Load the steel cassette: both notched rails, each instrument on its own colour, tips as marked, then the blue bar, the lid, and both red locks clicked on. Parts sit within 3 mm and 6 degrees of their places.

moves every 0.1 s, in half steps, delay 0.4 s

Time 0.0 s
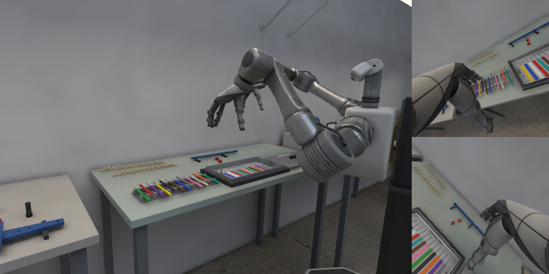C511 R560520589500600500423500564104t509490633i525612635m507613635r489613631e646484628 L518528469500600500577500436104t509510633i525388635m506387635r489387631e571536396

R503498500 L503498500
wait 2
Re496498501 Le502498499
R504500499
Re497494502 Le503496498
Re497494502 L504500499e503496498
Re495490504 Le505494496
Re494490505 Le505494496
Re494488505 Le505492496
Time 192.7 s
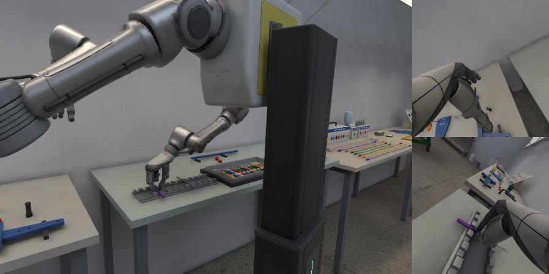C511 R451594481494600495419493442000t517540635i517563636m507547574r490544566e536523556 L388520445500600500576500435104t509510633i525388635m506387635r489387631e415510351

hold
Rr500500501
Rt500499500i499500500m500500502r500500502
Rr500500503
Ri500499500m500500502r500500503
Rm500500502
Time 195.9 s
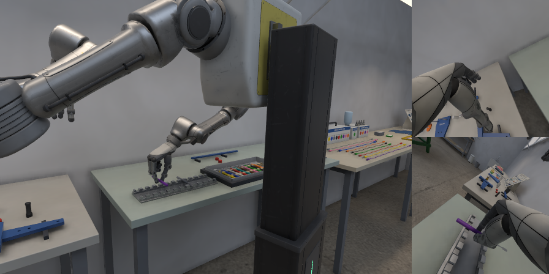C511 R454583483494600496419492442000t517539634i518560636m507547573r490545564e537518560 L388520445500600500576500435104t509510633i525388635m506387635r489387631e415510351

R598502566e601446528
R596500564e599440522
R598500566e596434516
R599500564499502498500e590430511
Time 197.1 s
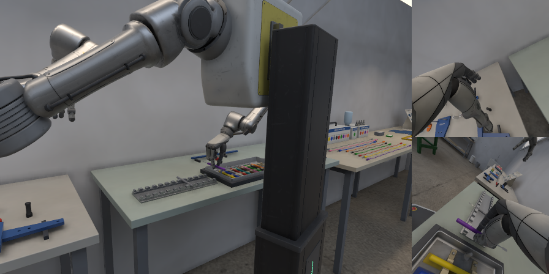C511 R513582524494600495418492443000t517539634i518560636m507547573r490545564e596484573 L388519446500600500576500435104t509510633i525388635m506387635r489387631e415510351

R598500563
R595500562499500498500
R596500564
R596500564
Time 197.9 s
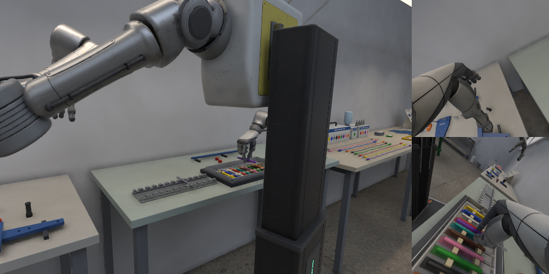C511 R552582552494600493418492444000t517539634i518560636m507547573r490545564e612458568 L388519446500600500576500435104t509510633i525388635m506387635r489387631e415510351

R554538536
R528544519
R511538504
R502522499
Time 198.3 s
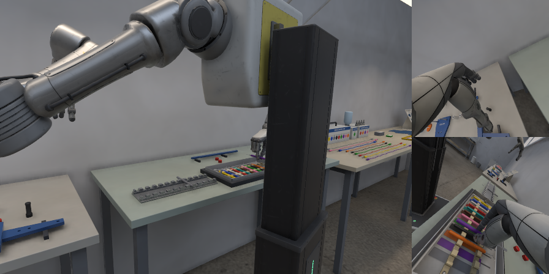C511 R571582565494600493418492444000t517539634i518560636m507547573r490545564e616454565 L388519446500600500576500435104t509510633i525388635m506387635r489387631e415510351

R499508496
hold
R500498497502500499500t502507498i500495499m500500499
hold
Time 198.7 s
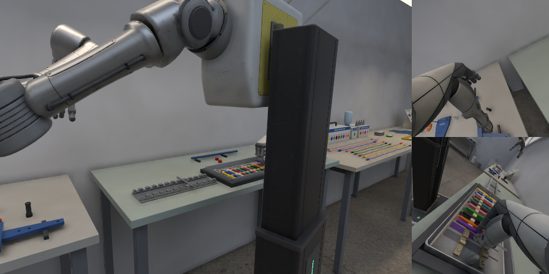C511 R576591569495600492418491444000t517539634i518560636m507547573r490545564e614462567 L388519446500600500576500435104t509510633i525388635m506387635r489387631e415510351

hold
hold
hold
R499498496e494500505
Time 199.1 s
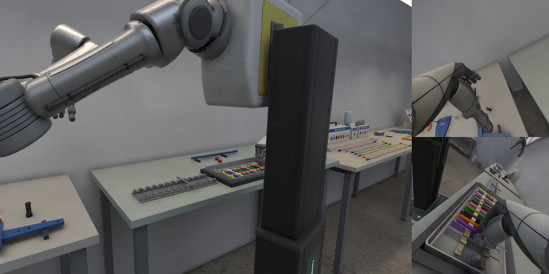C511 R576591569495600493418492444000t517539634i517561636m507547572r490545564e614463567 L388519446500600500576500435104t509510633i525388635m506387635r489387631e415510351

R498498494
hold
hold
hold
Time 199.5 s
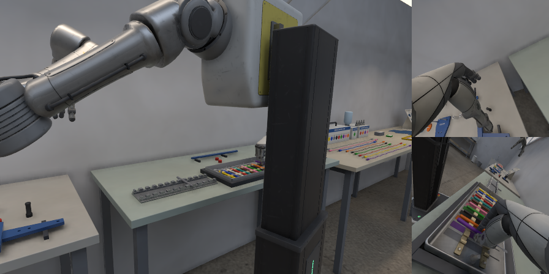C511 R576591569496600493418492444000t517539634i517561636m507547572r490545564e614462567 L388519446500600500576500435104t509510633i525388635m506387635r489387631e415510351

R499502496501498502500
R499506496504496502500
R498510497
R498510497501498502500t502505499i501495499
R498506497501500502500t500502500i500498500
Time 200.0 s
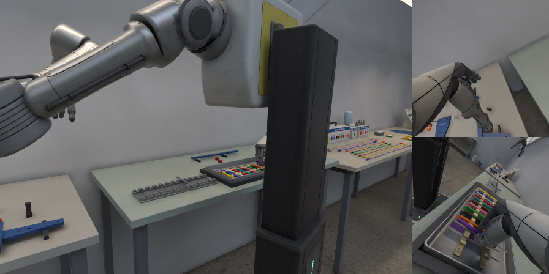C511 R576591569495600493418492444000t517539634i517561636m507547572r490545564e614462567 L388519446500600500576500435104t509510633i525388635m506387635r489387631e415510351

R500500497t500499500i500500499
Ri500501500
Rt500499500
Ri500502500
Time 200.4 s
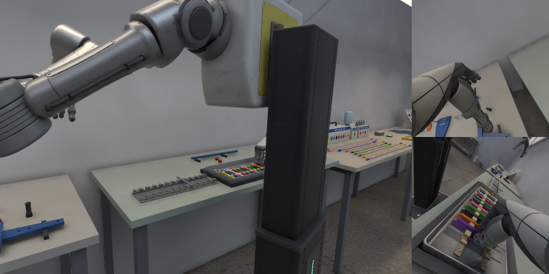C511 R575594568494600494419492442000t517539634i517561637m507547572r490545564e613464567 L388519446500600500576500435104t509510633i525388635m506387635r489387631e415510351

Rt499497500i499503500
Ri499504499
Ri499505500
Rt500500499i499505500
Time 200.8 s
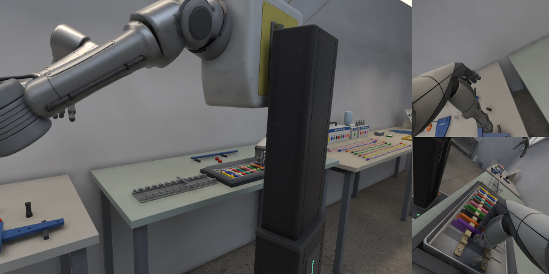C511 R575594568494600495419492442002t516537635i517562637m507547572r490545564e613464567 L388519446500600500576500435104t509510633i525388635m506387635r489387631e415510351

Rt500501500i499505501
R500498497i499505501
R502498499t500501500i499506501
hold
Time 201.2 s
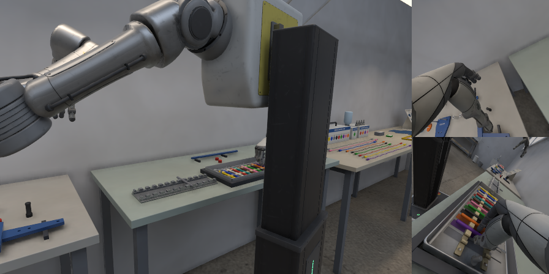C511 R576594568494600495419492442005t516535634i517564635m507547572r490545564e613464567 L388519446500600500576500435104t509510633i525388635m506387635r489387631e415510351

hold
Ri499505501
hold
Ri499505502
hold
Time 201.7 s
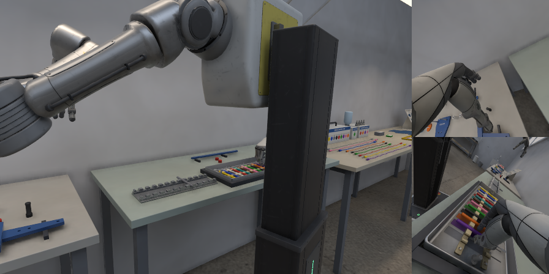C511 R576594569494600495419492442004t516536634i517566635m507547572r490545564e614464567 L388519446500600500576500435104t509510633i525388635m506387635r489387631e415510351

R498496497
R498484497
R496468495
R487448490
R474438483500500497500i500499499m500500502r500500501
R447452465499500496500i501497498m500501503r500499504
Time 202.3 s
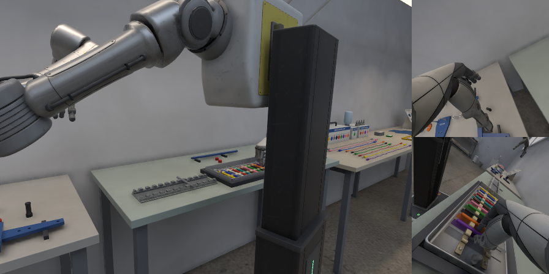C511 R576593569494600495419492442004t516536634i517566636m507547572r490545564e614464567 L388519446500600500576500435104t509510633i525388635m506387635r489387631e415510351

R422478452498500494500i501497499m500501504r500499505
R405494445497500492500i500498499m499501504r500499505
R403498444497500492500
R403498444497500492500i500499500m500500502r500500502
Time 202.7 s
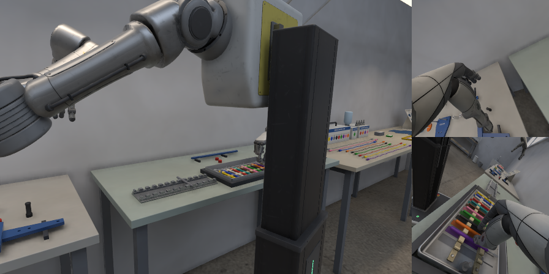C511 R573585567495600495419493442006t516536634i516569637m507547572r490545564e615456566 L388519446500600500576500435104t509510633i525388635m506387635r489387631e415510351

R403498442498500494500m500500502e446522532 Le500500500
R403496442498500494500e434522539
R403496442497500492500m500499501e423526538
R401498443497500492500m500499501e413526538
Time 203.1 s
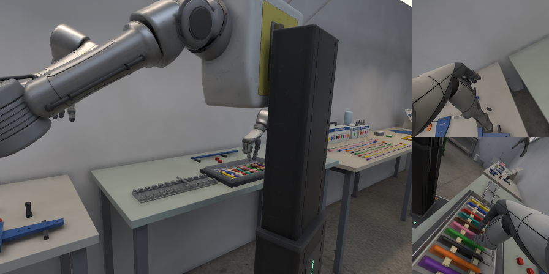C511 R556582557500600494419497442005t516536634i517566635m506548577r490543570e612456568 L388520446500600500576500435104t509510633i525388635m506387635r489387631e415510351

R401498443498500494500m500499501
R403498442498500494500
R404498443498500494500
R404498443497500492500
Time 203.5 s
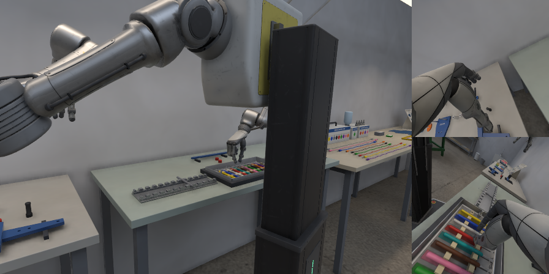C511 R536582545506599492418500442005t516536634i517566636m507548579r490543571e599461575 L388519446500600500576500435104t509510633i525388635m506387635r489387631e415510351

R401498443497500492500
R403498442498502494500
R403498442498502494500
R404496443498500494500
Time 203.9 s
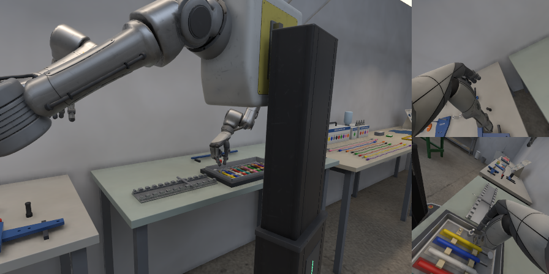C511 R516582533511599490419503442004t516536634i517566636m507547580r490544571e578466581 L388520446500600500576500435104t509510633i525388635m506387635r489387631e415510351

R405498445499500493500
R411506448499502493500
R423514454499502496500
R451522470499500498500
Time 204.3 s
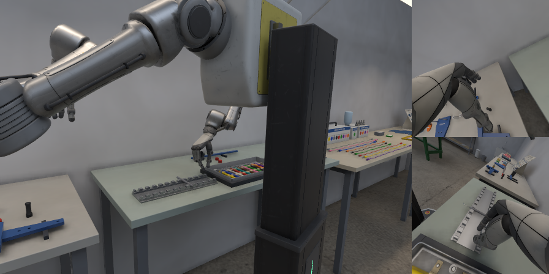C511 R496582521517598488418507443004t516536634i517566636m507547580r490544571e554470583 L388520446500600500576500435104t509510633i525388635m506387635r489387631e415510350

R479526486
R498518497
R502508499
hold
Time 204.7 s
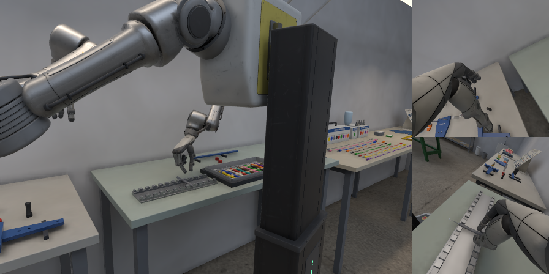C511 R477583510522597487419511443004t516536634i517566636m507547580r490544571e529472578 L387520446500600500576500435104t509510633i525388635m506387635r489387631e415510350

hold
hold
hold
hold
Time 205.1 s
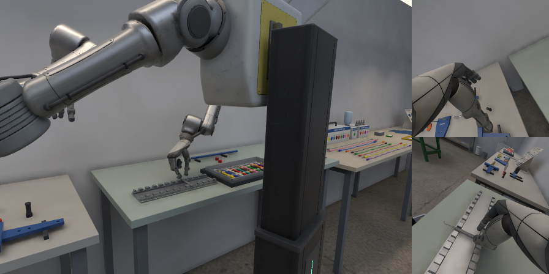C511 R474587508522596486419511443004t516536634i517566636m507547580r490544571e526476576 L388519446500600500576500435104t509510633i525388635m506387635r489387631e415510350

R505500503
hold
hold
hold
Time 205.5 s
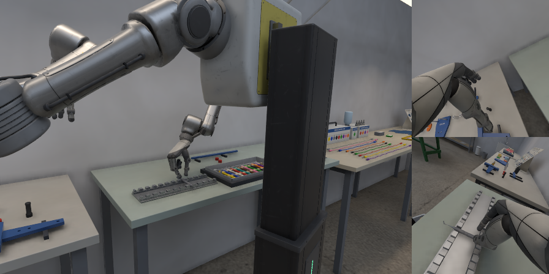C511 R474587508522597486419511443004t516536634i517566636m507547580r490544571e526476576 L388520445500600500576500435104t509510633i525388635m506387635r489387631e415510350

R507510502
R511522507
R509530505
R507530502
R504520499
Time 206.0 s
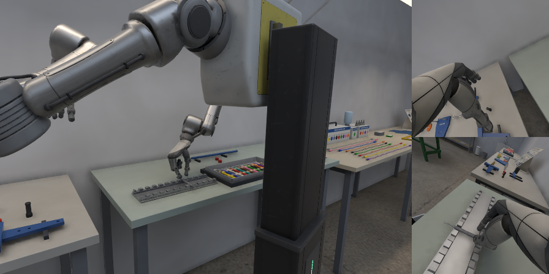C511 R474588509522597486419511443004t516536634i517566636m507547580r490544571e527476576 L388520446500600500576500435104t509510633i525388635m506387635r489387631e415510350

hold
hold
Rt500501500
Rt501504501i500499500
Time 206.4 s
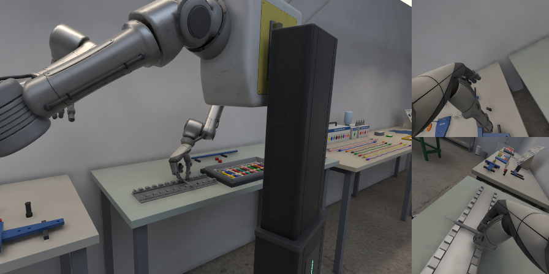C511 R476593509522597486419510443004t516536634i517566636m507547580r490544571e528481576 L388520446500600500576500435104t509510633i525388635m506387635r489387631e415510350

hold
Rt501505500
Rt501506500
Rt501506500
Rt500503499i500495499
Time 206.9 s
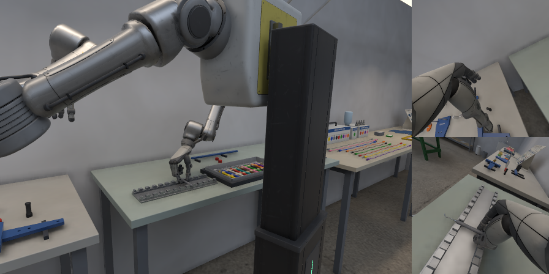C511 R476594509522597486419511443003t516537634i517566636m507547580r490544571e528482575 L388520445500600500576500435104t509510633i525388635m506387635r489387631e415510350

Rt500504498i501492498m500500497r500500497
hold
Rt500507498i501491498m500500496r500500497
Rt500507498m500500497r500500497
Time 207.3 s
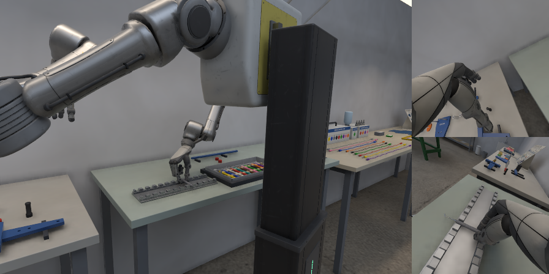C511 R476594509522597486419511443000t517543635i517566636m507547580r490544571e528482575 L388520446500600500576500435104t509510633i525388635m506387635r489387631e415510350

Rt500507498m500500497r500500497
Rt500507498m500500497r500501497
Rt500505498i501494498
Rt500502499i500498499m500500501r500500501
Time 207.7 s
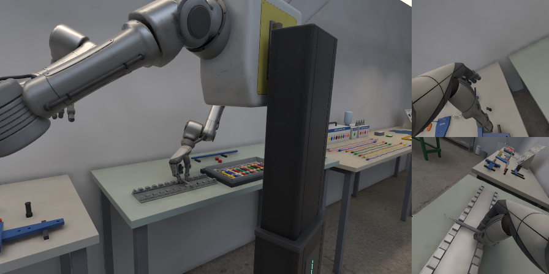C511 R476594509522597486419511443000t517543635i517565636m507547577r490544568e528482575 L388520445500600500576500435104t509510633i525388635m506387635r489387631e415510350

Rt500499500i500501500
hold
Rt500499500i500501500
Rt500499500
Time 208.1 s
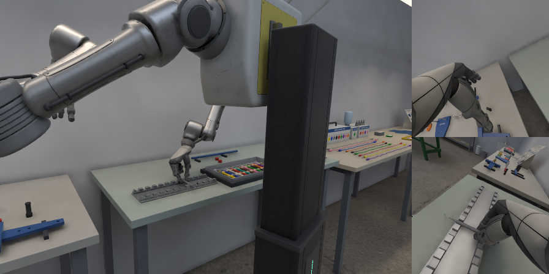C511 R476594509522597486419510443000t517543635i517565636m507548573r490544564e528482575 L388520445500600500576500435104t509510633i525388635m506387635r489387631e415510350

Rt499497500i499503500
Rt499496500i499504500
hold
Ri500501500
Ri500499500
Ri500498500
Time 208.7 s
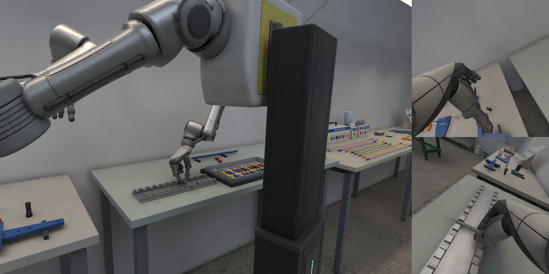C511 R476594509522597486419511443001t517541635i517567636m507548575r490544566e528482575 L388520446500600500576500435104t509510633i525388635m506387635r489387631e415510350

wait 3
R500498500
R499500498
hold
R500500497
Rt501502500i501495499m500500505r500500505
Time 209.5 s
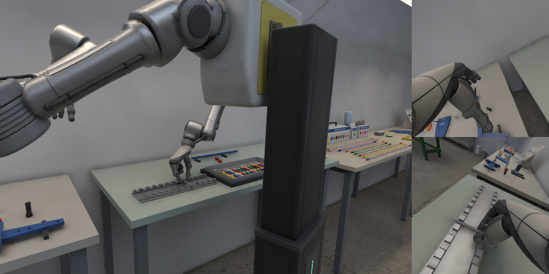C511 R476594509522597486419511443004t516538634i516568636m507548575r490544566e528482575 L388520446500600500576500435104t509510633i525388635m506387635r489387631e415510350

Rt501505500i501492499
Rt501505500m500500504
Rt501505500i500497500
Rt500504498i500496498
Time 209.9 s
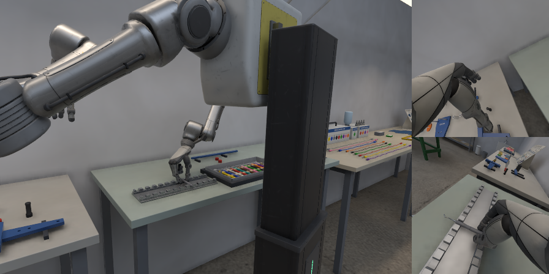C511 R475594509522597486419511443005t516537635i516568636m507548575r490544566e528482575 L388520445500600500576500435104t509510633i525388635m506387635r489387631e415510350

Rt501506498i501495498m500500497r500500497
Rt501507498i501493498
Rt501507498m500500496r500500497
Rt500507498m500500497r500500497
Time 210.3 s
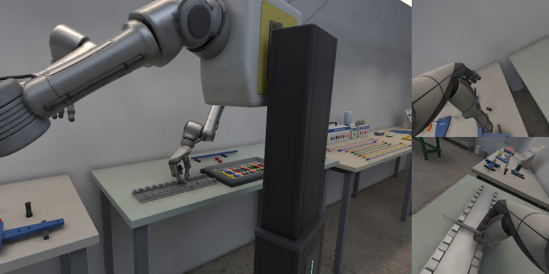C511 R475594509522597486419511443000t517540635i517563636m507547580r490544571e528482575 L388520446500600500576500435104t509510633i525388635m506387635r489387631e415510350

Rt500507498m500500497
hold
R502496499t500507498m500500498r500501498
R502482499
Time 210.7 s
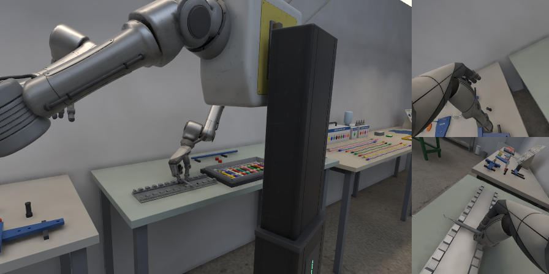C511 R475594509522597486419511443000t517541635i517563636m507547577r490544568e528482575 L388520446500600500576500435104t509510633i525388635m506387635r489387631e415510350

R503466500500502500500t500506498
R509446505500506500500t500506498
R520436510500514500500t500506498r500500501
R539452520499530498500t500506498e578482525
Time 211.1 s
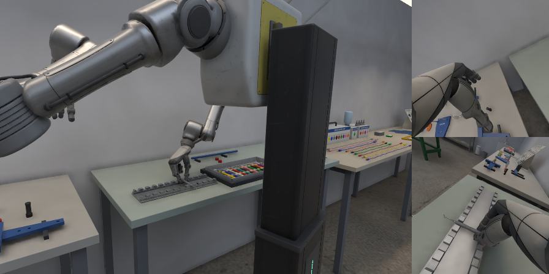C511 R475594509522597486419511443000t517541635i517563636m507548573r490545565e527482575 L388520446500600500576500435104t509510633i525388635m506387635r489387631e415510350

R556478529499544498500e619518521
R570496537498552501500e647540512
R574500539498554501500e654544498
R573500537500556500500t500507498
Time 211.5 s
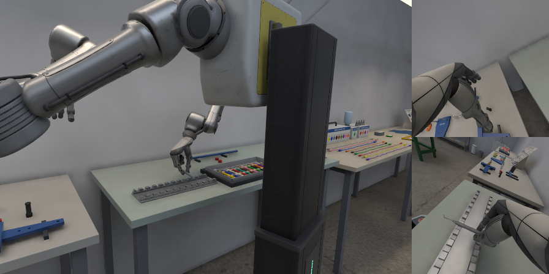C511 R477583510521597485415511449000t517540635i517562636m507548573r490545565e532475578 L387520445500600500576500435104t509510633i525388635m506387635r489387631e415510350

R571500535500556500500t500508498i501493498r500500499
R570502537500556500500t500508498m500500499
R571502538500556500500t500508498
R573502537500558500500t500507498
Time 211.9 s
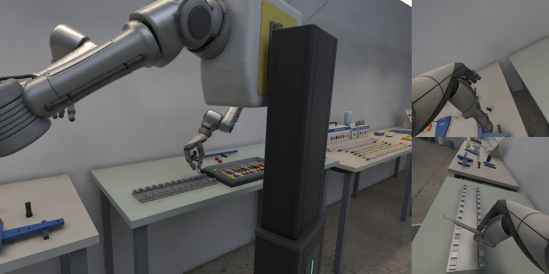C511 R490582518514596477402511483000t517540635i517562636m507548573r490545565e559481581 L388519446500600500576500435104t509510633i525388635m506387635r489387631e415510350

R573500534501558502500
R571502535501556502500e587498462
R570502534500556500500e571490467
R570502534500556500500e562488469
